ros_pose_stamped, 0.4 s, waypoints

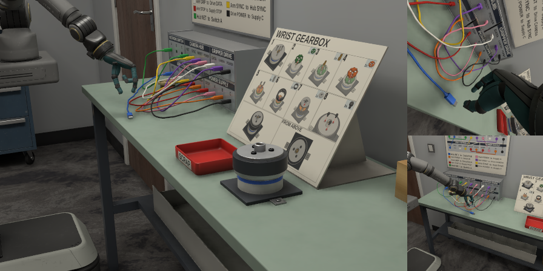R 318 -484 884, -5 -32 -95, 97 -25 4, 13, tips 13 21 105, 13 58 106, 5 37 62. Base. Camera -54 -2040 1224, 35 89 -30, 93 -37 -4
pose: {position: {x: 0.3183, y: -0.4838, z: 0.8836}, orientation: {x: 0.783, y: 0.600, z: -0.118, w: 0.114}}
gripper: {position: 0.0133}
thumb: {thumb_x: 0.0130, thumb_y: 0.0211, thumb_z: 0.1047}
index: {index_x: 0.0131, index_y: 0.0576, index_z: 0.1057}
middle: {middle_x: 0.0055, middle_y: 0.0365, middle_z: 0.0624}
base: {forward: 0.0000, left: 0.0000, turn_left: 0.000}

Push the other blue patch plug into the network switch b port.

pose: {position: {x: 0.3145, y: -0.4942, z: 0.8654}, orientation: {x: 0.757, y: 0.624, z: -0.134, w: 0.138}}
gripper: {position: 0.0131}
thumb: {thumb_x: 0.0131, thumb_y: 0.0212, thumb_z: 0.1047}
index: {index_x: 0.0131, index_y: 0.0580, index_z: 0.1059}
middle: {middle_x: 0.0055, middle_y: 0.0366, middle_z: 0.0619}
